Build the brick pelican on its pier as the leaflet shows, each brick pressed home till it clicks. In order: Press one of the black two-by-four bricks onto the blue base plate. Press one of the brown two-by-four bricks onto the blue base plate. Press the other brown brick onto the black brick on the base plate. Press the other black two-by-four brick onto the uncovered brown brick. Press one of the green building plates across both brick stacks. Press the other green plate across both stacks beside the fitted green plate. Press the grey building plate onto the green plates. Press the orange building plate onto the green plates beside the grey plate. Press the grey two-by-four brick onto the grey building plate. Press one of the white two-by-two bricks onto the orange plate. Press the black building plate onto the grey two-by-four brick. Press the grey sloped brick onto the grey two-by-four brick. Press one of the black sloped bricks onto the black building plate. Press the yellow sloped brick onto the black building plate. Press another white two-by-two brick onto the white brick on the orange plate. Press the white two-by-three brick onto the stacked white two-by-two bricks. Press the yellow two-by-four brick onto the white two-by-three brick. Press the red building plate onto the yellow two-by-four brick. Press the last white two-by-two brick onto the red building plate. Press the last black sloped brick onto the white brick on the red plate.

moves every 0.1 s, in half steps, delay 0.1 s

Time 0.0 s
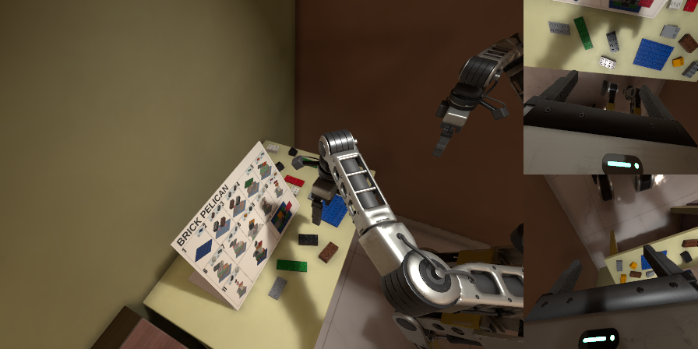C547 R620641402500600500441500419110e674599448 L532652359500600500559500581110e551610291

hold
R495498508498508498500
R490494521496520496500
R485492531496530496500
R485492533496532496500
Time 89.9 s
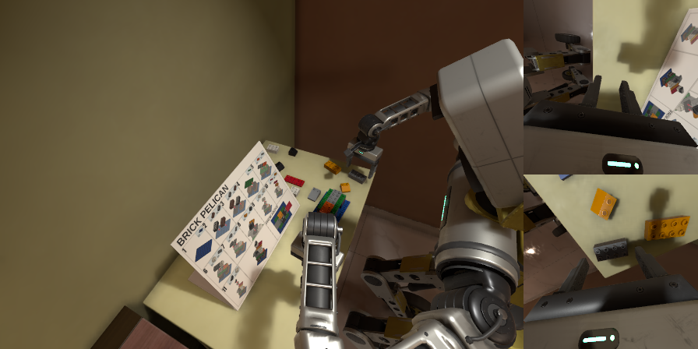C547 R578700432500600500429500570083e646633453 L519674322500600500419500558033e512617251

R498514500
R498528500
R500534500
R500532500
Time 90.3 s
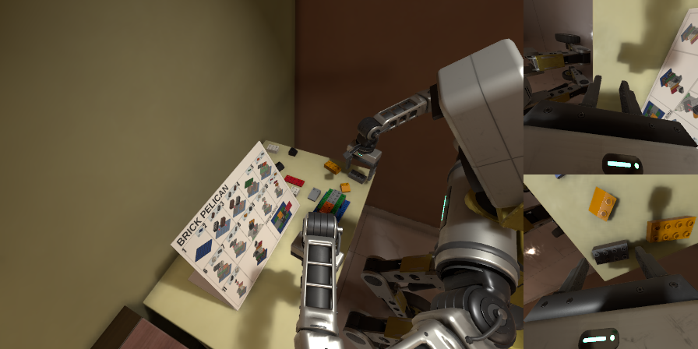C547 R578703432500600500429500570083e645633453 L519674322500600500419500558033e512617251

R500524500
R498514500
hold
R500502500
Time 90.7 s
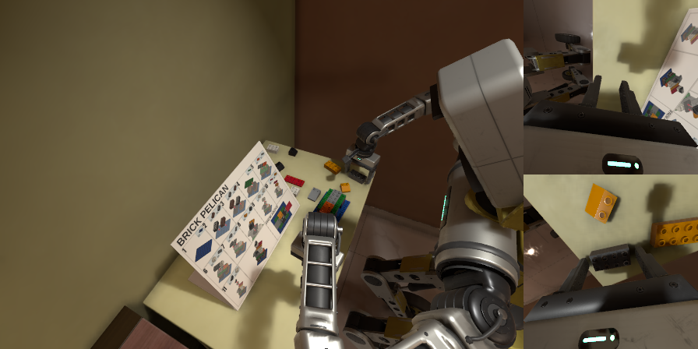C547 R578708432500600500429500570083e644635453 L519674322500600500419500558033e512617251

R500500500500500500460
R500500500500500500460
R500500500500500500460
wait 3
R500500500500500500460
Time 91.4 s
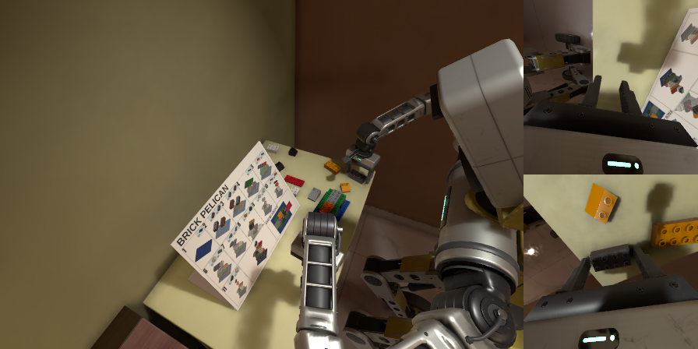C547 R578708432500600500429500570063e644635453 L519674322500600500419500558033e512617251

R500500500500500500490
R500500500500500500490
R500500500500500500490
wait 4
R500486500500502500500
R498468498500510500500
R493444493500528500500
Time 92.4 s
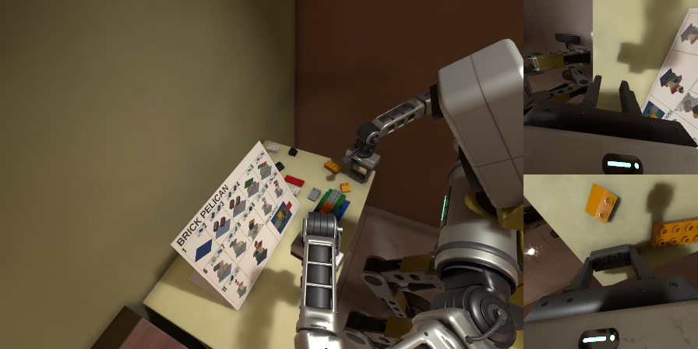C547 R578707432500600500429500570062e645635453 L519674322500600500419500558033e512617251

R487430487500546500500
R474428473500556500500e471478505
R463438462500562498500e449478507 Le500498500
R454456451500564498500e431480505
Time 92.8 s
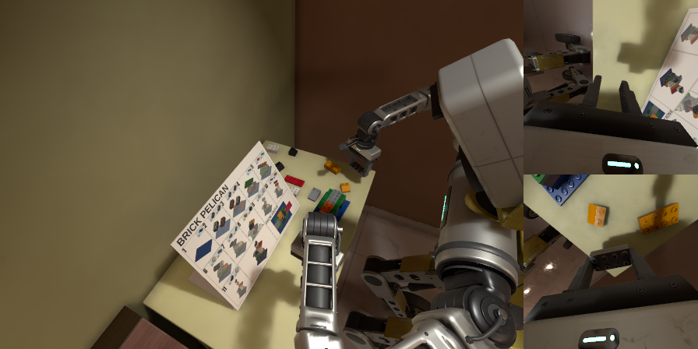C547 R575693429500600500453500588062e643631454 L519674322500600500419500558033e512617251

R451472445500566500500
R447484443500566500500
R445494443500566500500
R445502441500564500500
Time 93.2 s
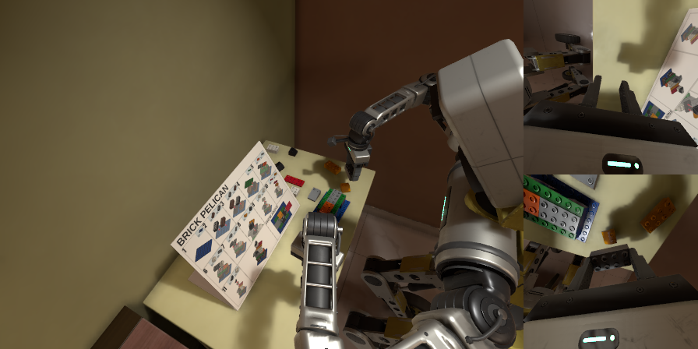C547 R565686418501600500498500600062e627628454 L519674322500600500419500558033e512617251

R444504438500564500500
R445508441500558502500
R453512447500550502500
R467516463500536500500
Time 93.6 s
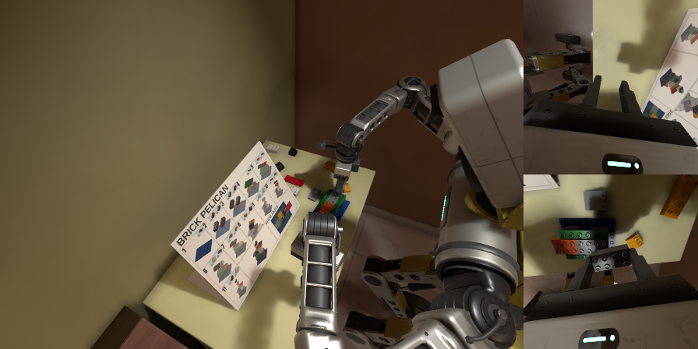C547 R553687405501600500542500591062e609628450 L519674322500600500419500558033e512617251

R480516480500522500500
R493510493
R498504498
R500500500500500500500
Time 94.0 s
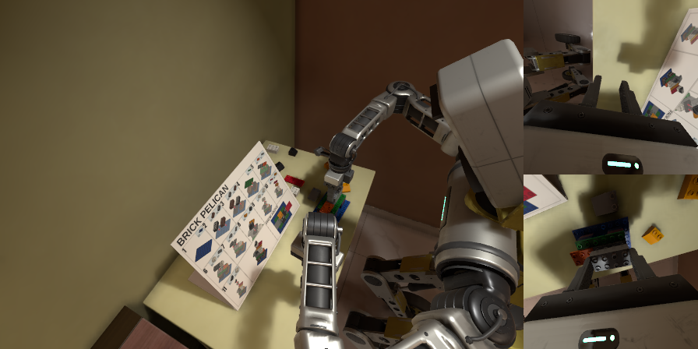C547 R548690400501600500558500582062e601630448 L519674322500600500419500558033e512617251

hold
hold
hold
R502500500
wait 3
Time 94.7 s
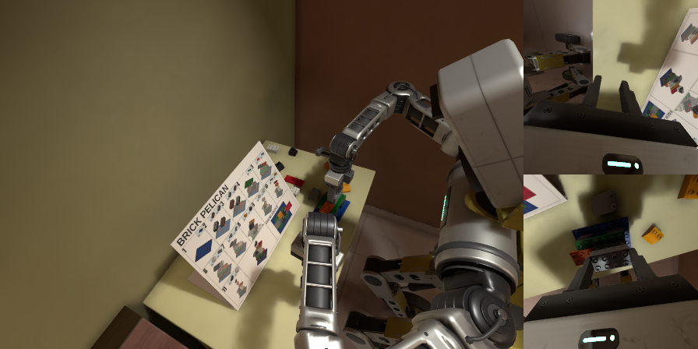C547 R548690400501600500558500581062e602630448 L519674322500600500419500558033e512617251

R500504502
R500510502
R500514500
R500512500
R500506500500500502500
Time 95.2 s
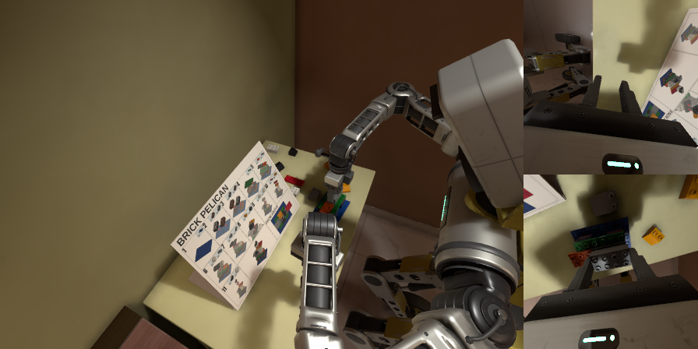C547 R548692400501600500558500581062e602631448 L519674322500600500419500558033e512617251

R500502500
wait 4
R500502500
hold
hold
R500510498
R500518500
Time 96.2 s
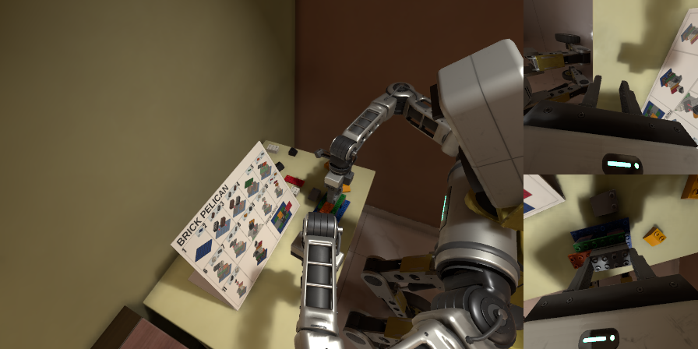C547 R548693400500600500558500581062e602631448 L519674322500600500419500558033e512617251

R500524500e496506498
R500528500500500498500e494504497
R500530500500500496500
R502534500
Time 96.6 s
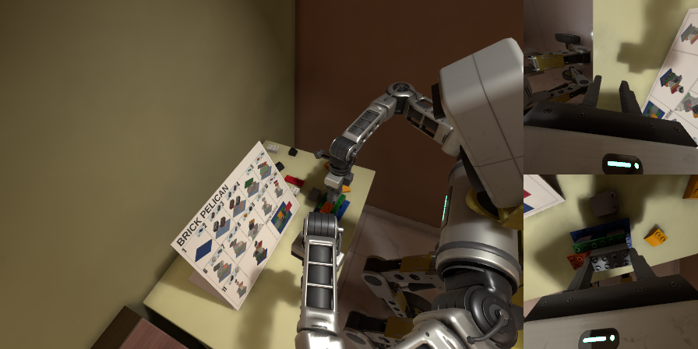C547 R548693400500600500558500582062e602631448 L519674322500600500419500558033e512617251

R502534500500500500500
R504532500500500504500
R504518500500500502500
R502506500498500498500
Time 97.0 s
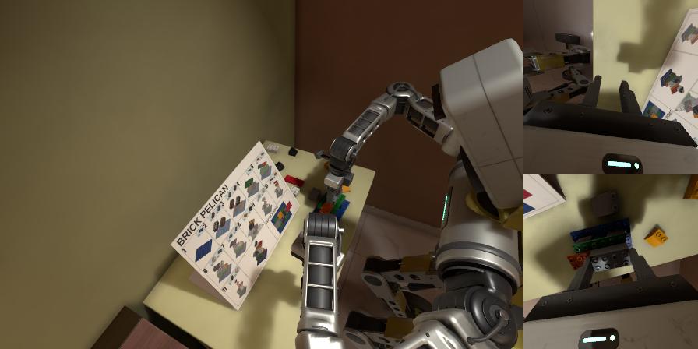C547 R548693400499600500558500582062e602631448 L519674322500600500419500558033e512617251

R502502500
hold
hold
hold
R502502500500500500510
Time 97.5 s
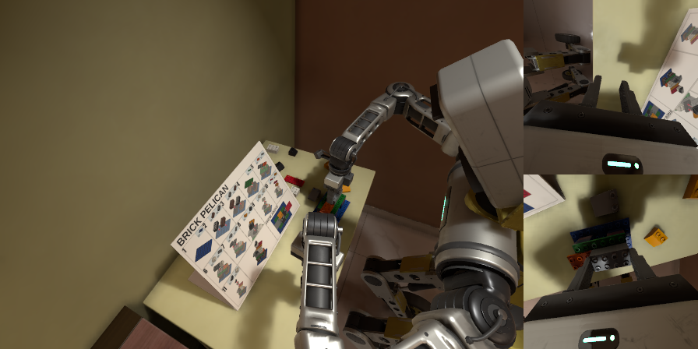C547 R548693400500600500558500582062e602631448 L519674322500600500419500558033e512617251

R502502500500500500509
R500498500
R498486500
R498472502500498500500
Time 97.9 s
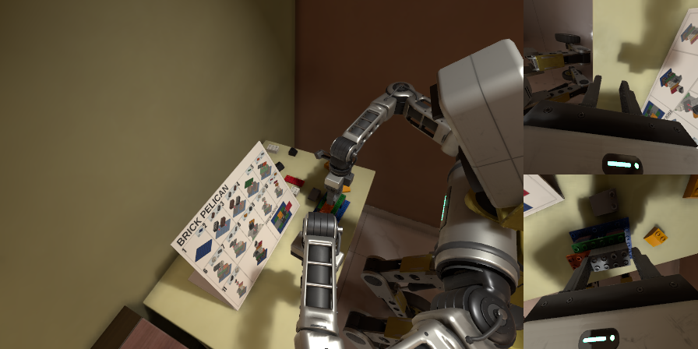C547 R549694400500600500558500582071e602631448 L519674322500600500419500558033e512617251

R500464502500484500500
R500460504500466500500
R499458506500450500500
R499460508500440500496
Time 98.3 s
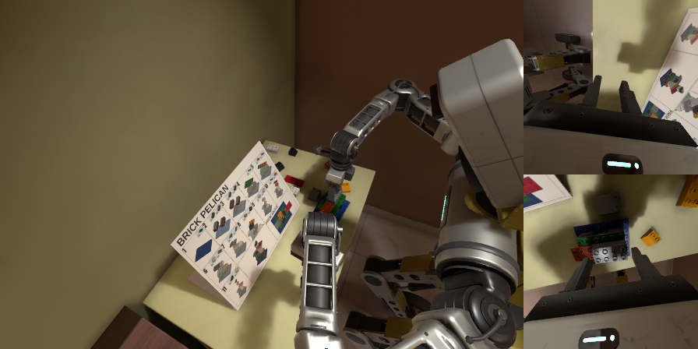C547 R548687400500600500548500588071e602628448 L519674322500600500419500558033e512617251

R499462510500436500500
R497464512500434500500
R497466512500434500500
R499466512500436500500
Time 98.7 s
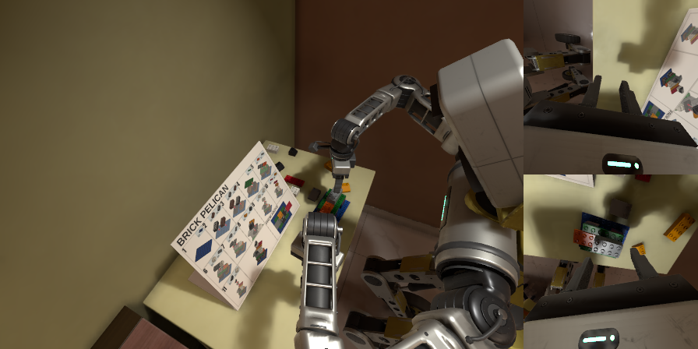C547 R548678402500600500504500600067e604625448 L519674322500600500419500558033e512617251

R499466514500436500500e506484501
R499466514500434500500e508480501
R498466516500434500500e506488501
R498466518500436500500e506490501
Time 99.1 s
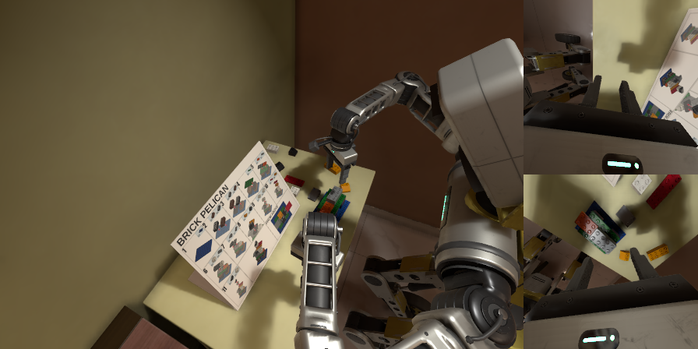C547 R548671405500600500457500590067e605622449 L519674322500600500419500558033e512617251

R496470520500442500500e506490501
R496476522500450500500e508496503
R498488518500464500500
R499498514502478500500
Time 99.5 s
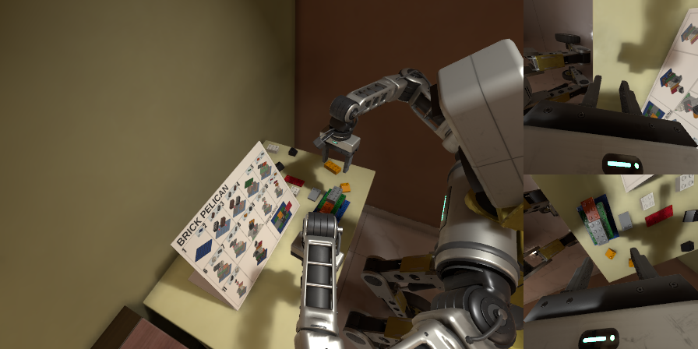C547 R547664409500600499424500565067e606620449 L519674322500600500419500558033e512617251

R497500508502490500500
hold
hold
hold
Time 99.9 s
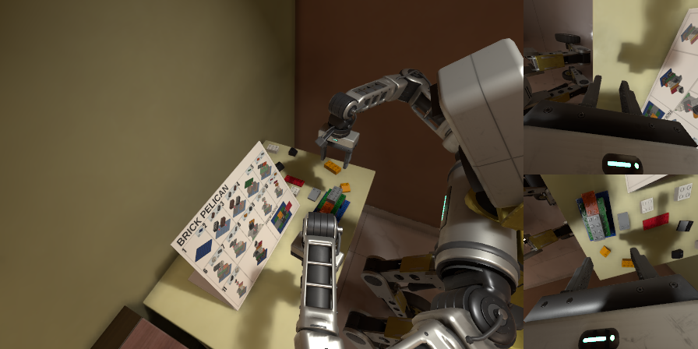C547 R547664411500600500418500557067e607620449 L519674322500600500419500558033e512617251

R502506500 L500504500
R502518500e502518500 L500518500e500518500
R500536500e500536500 L500536500e500538500
R498548500e500548500 L500548500e500548500
R500550500e500548500 L500550500e500548500
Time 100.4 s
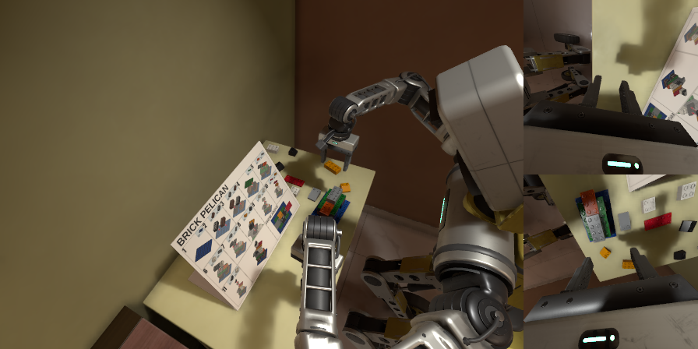C547 R547668411500600500418500557067e607624449 L519678322500600500419500558033e512621251

R500546500e500546500 L500546500e500546500
R500534500e500540500 L500534500e500540500
R500518500 L500518500
hold
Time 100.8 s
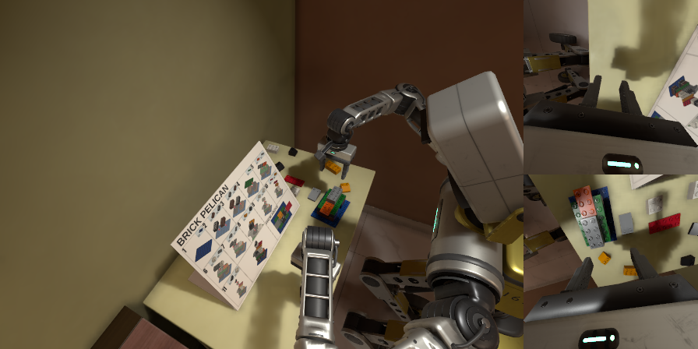C547 R547678411500600500418500557067e607634449 L519687322500600500419500558033e512630251

R500500500 L500500500
hold
hold
B502500500
B513500500
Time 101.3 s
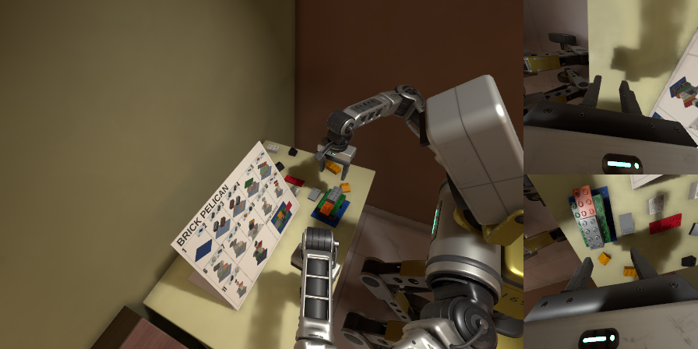C547 R547678411500600500418500557067e607634449 L519688322500600500418500558033e512631251

B529500500
B543500500
B550500500
B547500500
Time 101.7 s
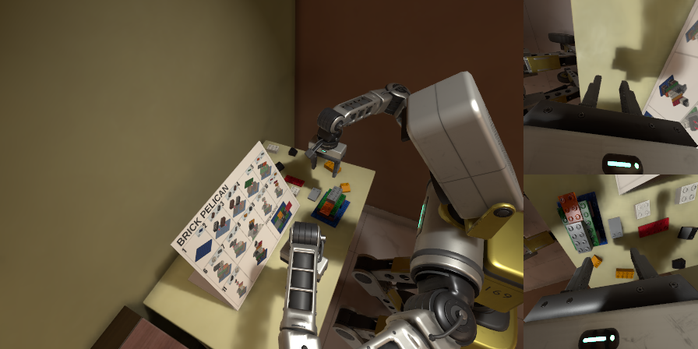C547 R538678416500600500418500557067e598634454 L510688327500600500419500558033e503631256

B536500500
B520500501
hold
R502498498
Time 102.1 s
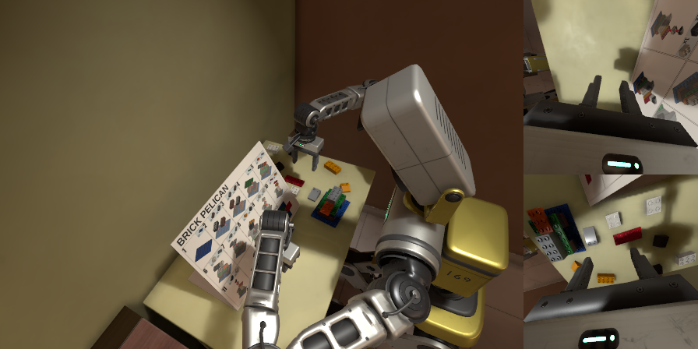C547 R524678424500600500418500557067e584634462 L496688335501600500418501558033e489631264

hold
hold
hold
hold
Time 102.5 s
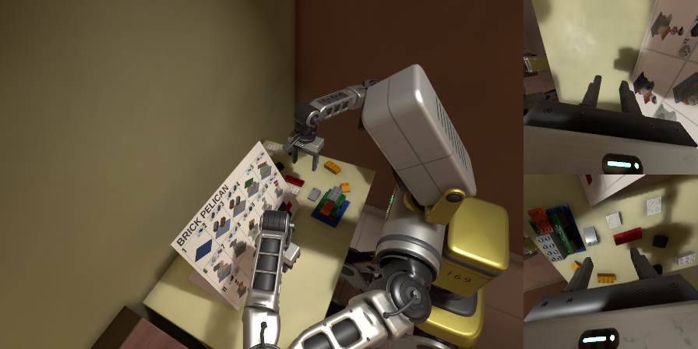C547 R524678423500600500418500557067e584634462 L497688335500600500418500558033e489631263

R496504504500492500500
R487508507500484500500
R477514510500468500500
R468520515498454500500
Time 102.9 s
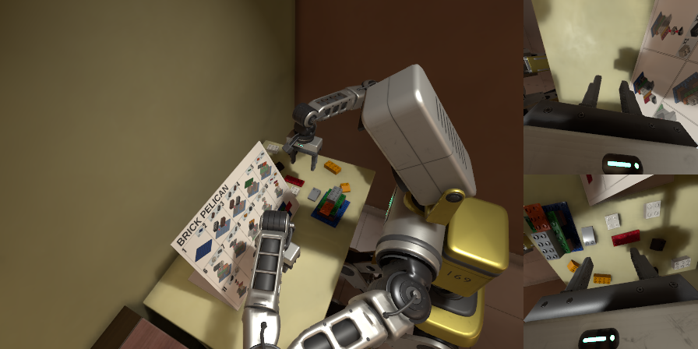C547 R522679424500600500413500550067e584635462 L497688335500600500418500558033e489631263

R462524518498446500500
R460526520498442502500
R460528518498438502500
R460528518498438502500
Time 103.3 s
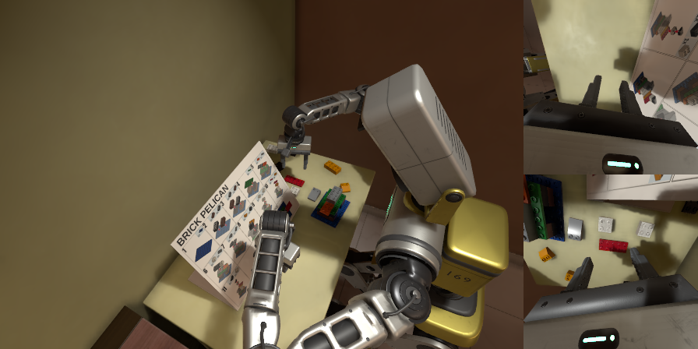C547 R514684428500600498401500512067e579638460 L497688335500600500418500558033e489631263

R460528518498438502500
R460526516498438504500
R460526516498438504500
R461526512498438504500
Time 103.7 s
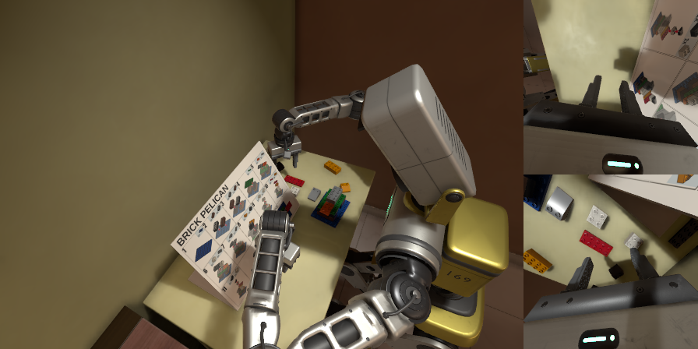C547 R506690432500600496406499467067e574642458 L497688335500600500418500558033e489631263

R461528508498440504500
R464528503500440504500
R468526495504446502500
R473524489508456501500
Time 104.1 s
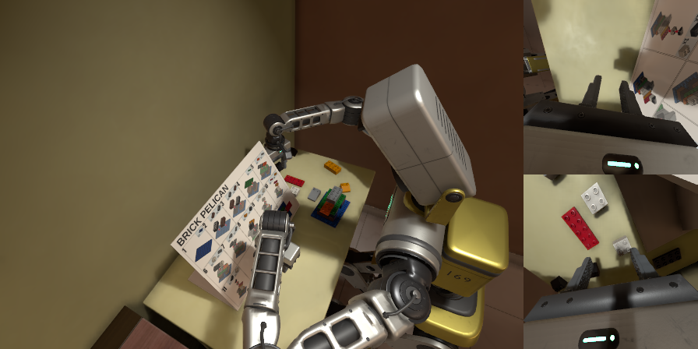C547 R498696433500600495429496430067e569645455 L497688335500600500418500558033e489631263

R481518488508470501500
R491512491506480501500
R496506496
R498502498
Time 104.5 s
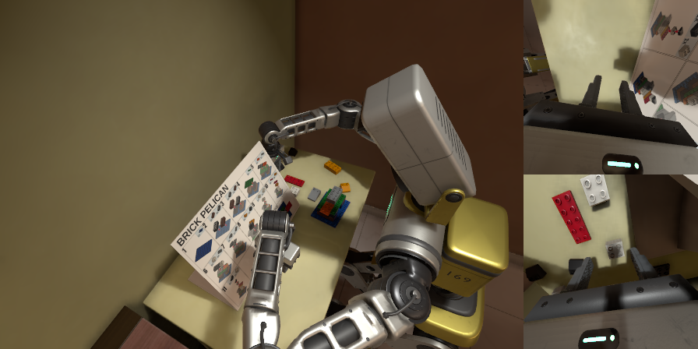C547 R495699431500600500445500417067e564646452 L497688335500600500418500558033e489631263

hold
hold
R500514500
R500528500
R500536500
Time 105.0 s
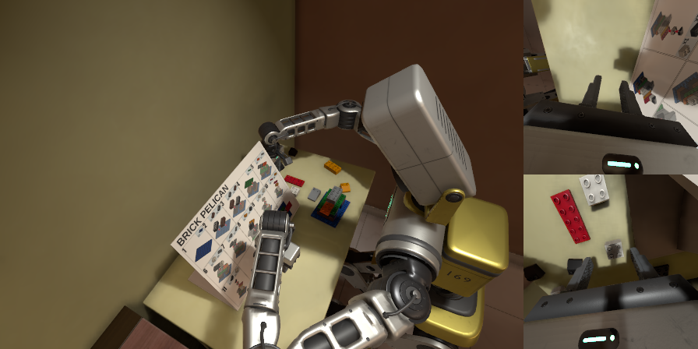C547 R494700431500600500445500417067e564646451 L497688335500600500418500558033e489631263

R500532500
R500522502
R500514502
R500506500
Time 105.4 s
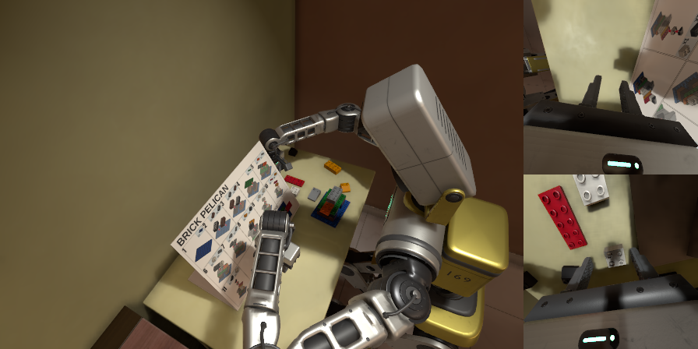C547 R494707431500600500445500417067e564650451 L497688335500600500418500558033e489631263

hold
hold
R500498500500500500460
R500500500500500500460
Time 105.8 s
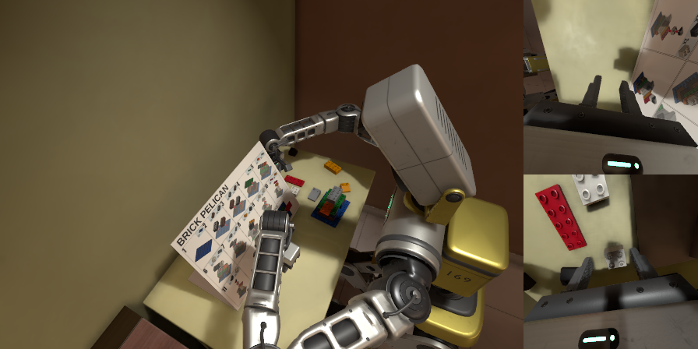C547 R494708431500600500445500417067e564650451 L497688335500600500418500558033e489631263

R500500500500500500460
R500500500500500500466
hold
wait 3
R500490500
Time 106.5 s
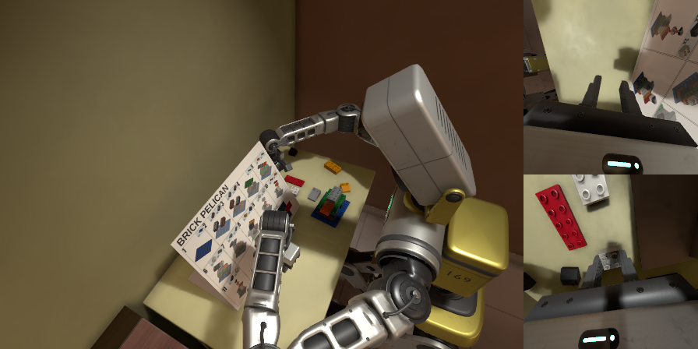C547 R494708431500600500445500417030e564650451 L497688335500600500418500558033e489631263

R500478500
R500460500
R502452500498504500500
R508454503492516499500
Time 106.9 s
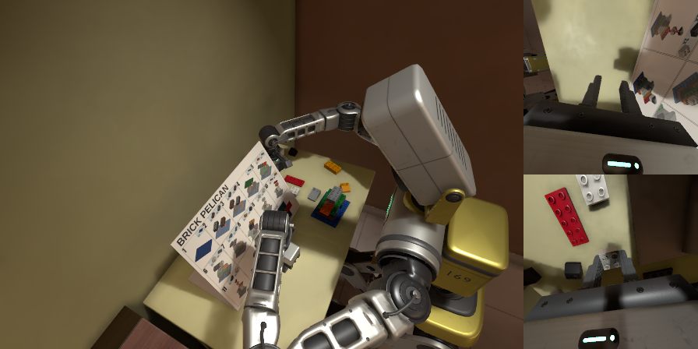C547 R494702431499600500444500417030e564648451 L497688335500600500418500558033e489631263

R518462504486530499500e521484516
R534468501484542498500e536488526
R547470496486550499500e546490528
R557474487492554497500
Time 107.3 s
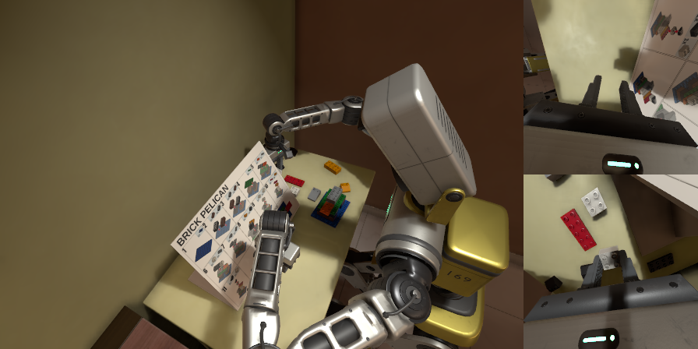C547 R500694431499600491426493433030e568644455 L497688335500600500418500558033e489631263

R563474476496554496500
R564474462501554494500
R561476452503552494500
R555478445505550494500
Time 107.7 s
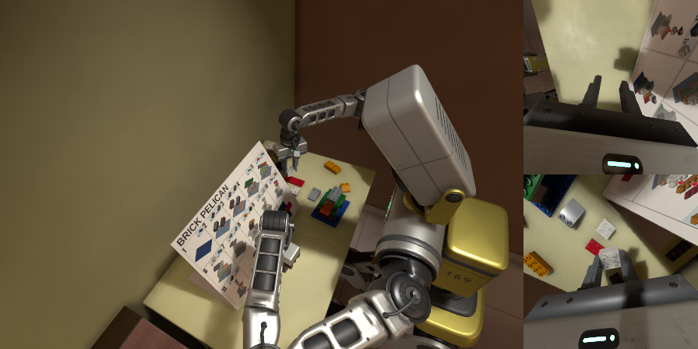C547 R513688425497599490406494467030e578642460 L497688335500600500418500558033e489631263

R552478441507550495500
R550480438507550495500
R550482436505550494500
R550482436503550494500
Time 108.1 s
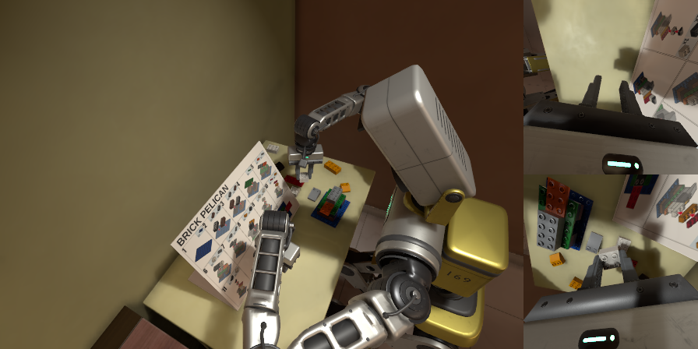C547 R524684413498600496400498502030e580639461 L497688335500600500418500558033e489631263

R550484434502548496500e483474488
R548492434504548496500e479474488
R546500436504548496500e475476486
R542510444502542498500
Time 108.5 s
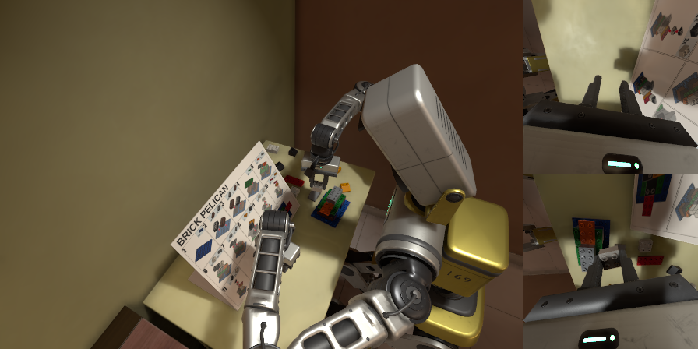C547 R534681399499600499407500536030e577634459 L497688335500600500418500558033e489631263

R534518455502536498500
R523518470500524498500
R512514481500514500500
R507508493
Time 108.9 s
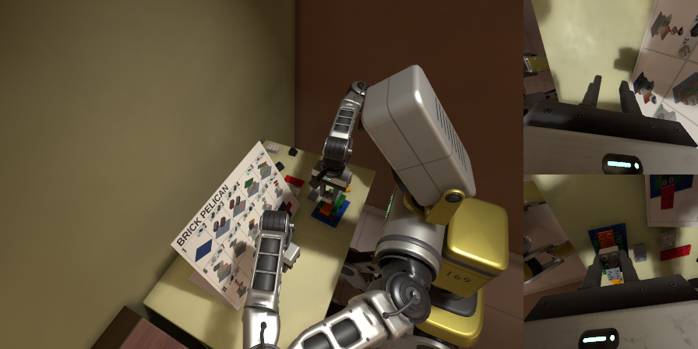C547 R541684391500600500417500556030e572632456 L497688335500600500418500558033e489631263

R502504498500502500500
R500500500
hold
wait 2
R498512498500502500500
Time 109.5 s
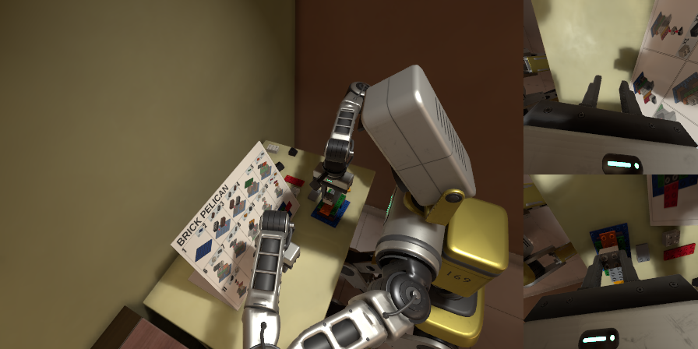C547 R541685390500600500418500558030e571632455 L497688335500600500418500558033e489631263

R498524498
R498530498500502500500
R500528500
R502520502
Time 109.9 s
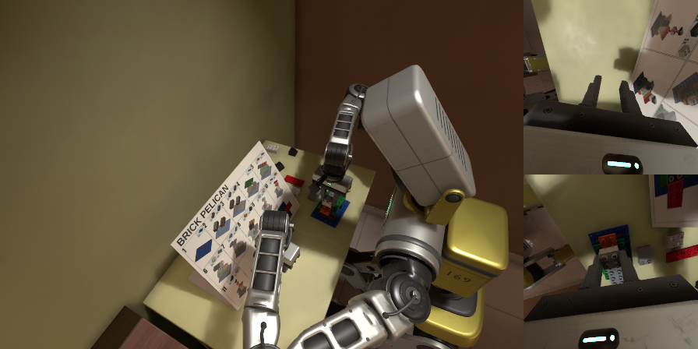C547 R541689390500600500419500559030e570634455 L497688335500600500418500558033e489631263

R502510502
R500506500
R500506500
hold
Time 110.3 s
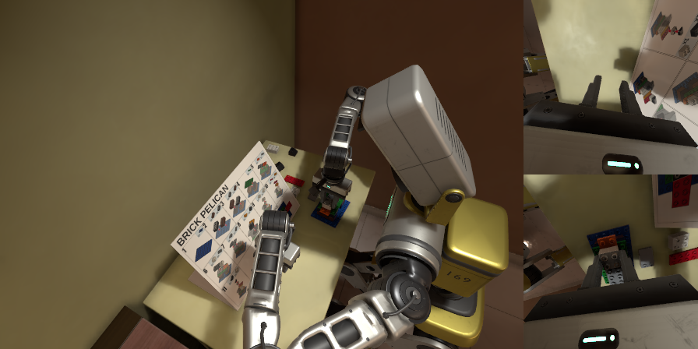C547 R541692390500600500419500559030e571636455 L497688335500600500418500558033e489631263

hold
R500510500
R500516500
R500522500
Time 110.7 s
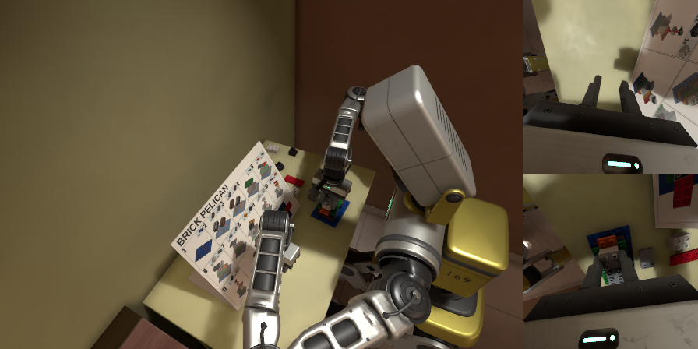C547 R541693390500600500419500559030e570636456 L497688335500600500418500558033e489631263

R500526500500500498500
R500530500500500496500
R500534500
R500534500500500500500
R502532500500500504500
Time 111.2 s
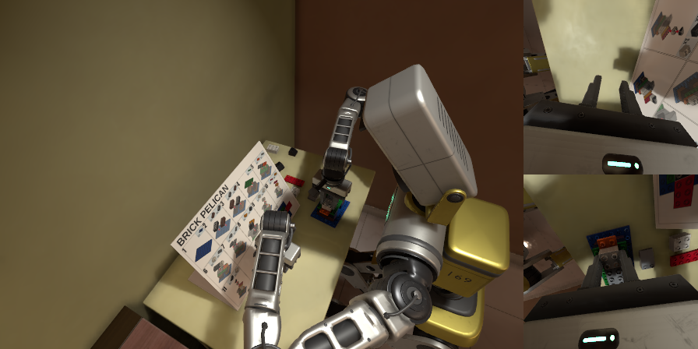C547 R541693390500600500419500559030e570637456 L497688335500600500418500558033e489631263

R498502502500500500500
L498500502
hold
hold
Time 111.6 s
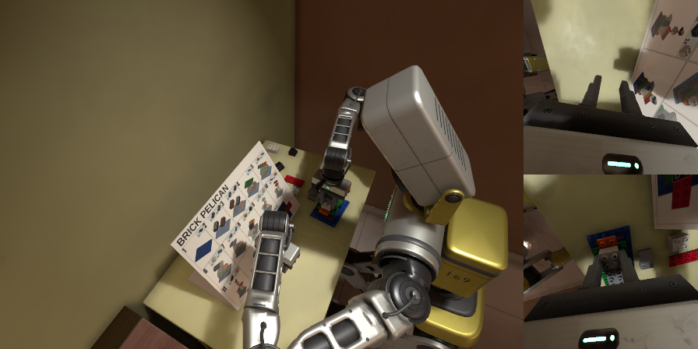C547 R541693390500600500419500559030e571637456 L497688335500600500418500558033e489631263

L500500500
R500502500500500498510
R500502500500500498509
R500500500
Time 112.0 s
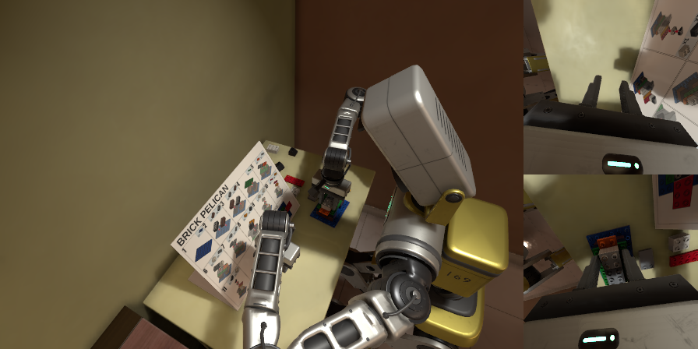C547 R541694390500600500419500559040e570637456 L497688335500600500418500558033e489631263

hold
R500496500
R500488500
R500476500
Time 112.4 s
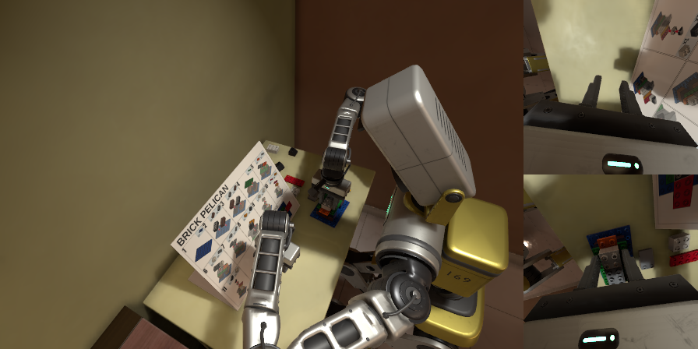C547 R541693390500600500419500559039e570637456 L497688335500600500418500558033e489631263

R500464500
R494460503496500502500
R485468515491502505500
R473478526487502509512
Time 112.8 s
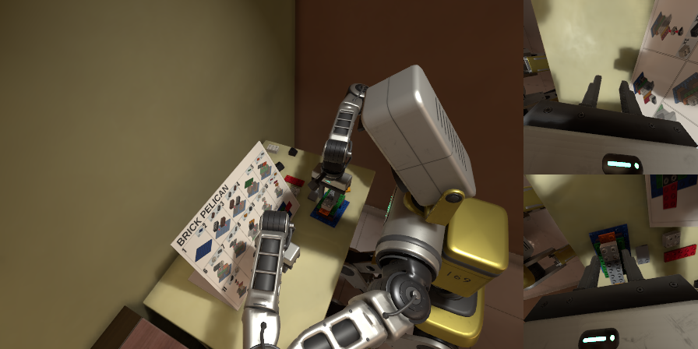C547 R540686390499600498419501559039e571634456 L497688335500600500418500558033e489631263

R460488538483502510500
R449494549481502510500
R444502557481502512500
R442506561481502512500
